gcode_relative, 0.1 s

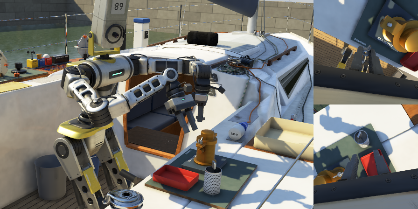R 572 -181 1024, 55 -13 -83, -24 -97 -1, 36. L 493 100 974, 1 0 -100, 30 -96 0, 15. Base. Camera 1106 -1401 1485, -47 84 -27, 87 50 5

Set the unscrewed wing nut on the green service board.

T1 G91 G1 X-0.8 Y12.5 Z-4.2 A1.6 B3.3 C-8.0 S36.0
T2 G91 G1 X-8.5 Y2.3 Z-19.5 A0.1 B0.0 C-0.4 S0.0
